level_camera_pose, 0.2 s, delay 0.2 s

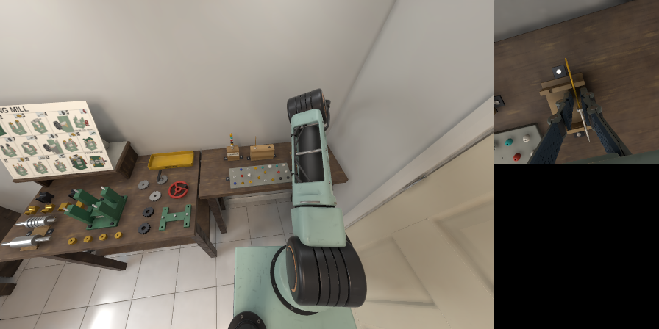R 321 711 644, 0 100 0, 99 0 13, 16. Base. Camera 732, 0 79 62, 100 0 0
R580678411500600500599500513016 B500500500

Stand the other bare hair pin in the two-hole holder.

R580678411500600500599500513001
